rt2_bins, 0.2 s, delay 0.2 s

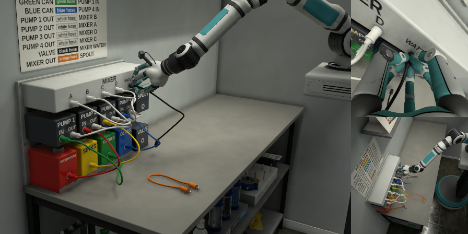R 750 391 302, 86 1 -51, -15 -95 -26, 13, tips 0 -15 144, 12 -4 142, 7 10 143, -9 13 144, -16 -6 144. Base. Camera -110 1666 641, 45 -84 -29, -88 -48 3

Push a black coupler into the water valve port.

0 128 128 128 128 125 128 255 128 128 128 128 128 128 128 128 128 127 128 128 127 128 128 128 128 128
